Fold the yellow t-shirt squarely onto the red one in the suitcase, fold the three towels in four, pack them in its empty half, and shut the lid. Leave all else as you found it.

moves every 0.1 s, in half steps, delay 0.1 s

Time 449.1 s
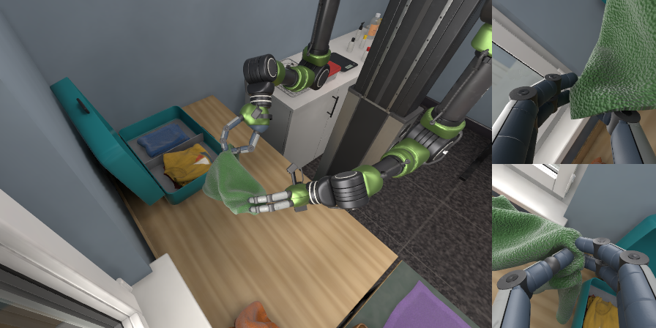C550 R492629372440551439420455540002t500492641i512510644m488512645e567627470 L510640337402513482500581559000t500506646i512496646m488492647e637626383

R502514501490490485500 L523442500463500483500
R502514501490490485500 L523444500465500484500
R502514501490492485500t500522487 L521442500466500482500
R504516499490492485500 L520442502466500482500
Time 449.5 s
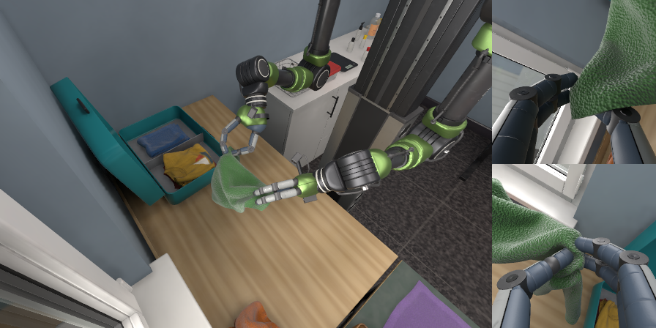C550 R492632372448553433415464538002t500492641i512509644m488512645e567627470 L514632336404519479509590542000t500506645i512496646m488492647e638626383

R505516497490492485500 L520440502463500483500
R510516493491492487500 L522440502467498484500
R516518488493492490500 L522436504470500487500
R522518481494494492500 L519434505
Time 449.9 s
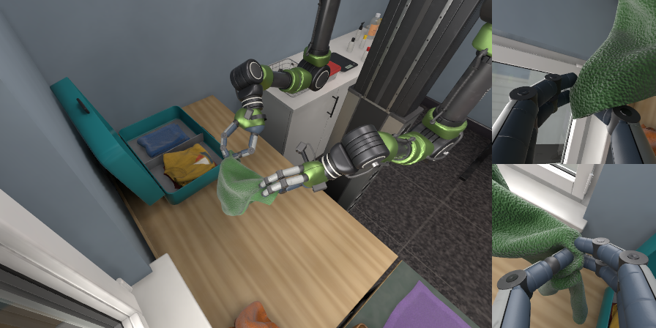C550 R493635370455553428411473536002t500492641i512509644m488512645e566627469 L517622336406523475517595525000t500505645i512496646m488492647e637626382

R527520477 L517434507
R531518473 L514440508496500499500
R530516475 L512446508
R521510483 L509462507
